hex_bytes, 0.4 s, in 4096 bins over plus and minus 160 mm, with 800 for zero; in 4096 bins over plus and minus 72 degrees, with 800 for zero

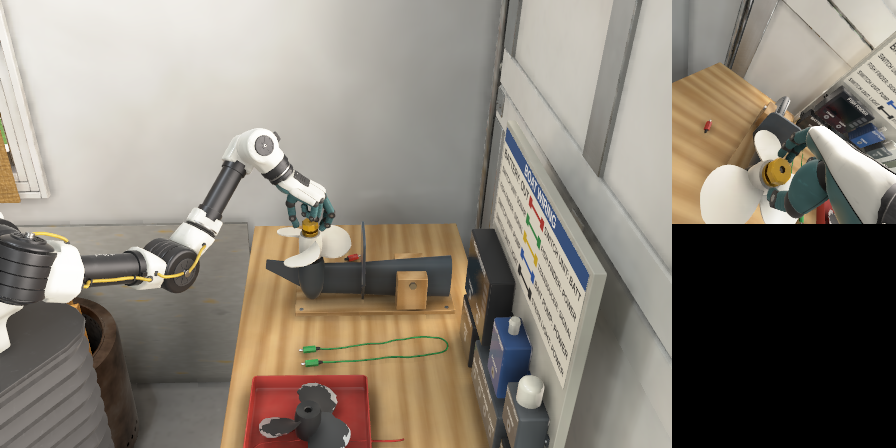R -66 828 1337, -1 100 0, 100 1 -6, 44, tips 15 17 124, 24 76 125, 6 76 125, -10 41 60, -22 41 54. Base. Camera 1872, 0 53 85, 100 1 0

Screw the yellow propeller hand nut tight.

8087FE7FF7FA7F52888CD8008008008008008008008008008097E98227FF7FA820800800800
